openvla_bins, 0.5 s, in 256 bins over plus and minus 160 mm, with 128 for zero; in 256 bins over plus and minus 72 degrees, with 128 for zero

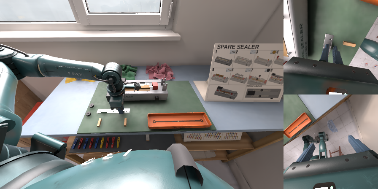R 419 19 169, -1 71 71, 95 22 -21, 110. L -100 76 497, 0 71 71, 2 71 -71, 14. Base. Head 18 45. Camera 439, 0 -71 -71

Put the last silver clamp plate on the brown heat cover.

128 128 128 128 128 128 255 128 131 131 128 128 128 0 128 128 128 128 128
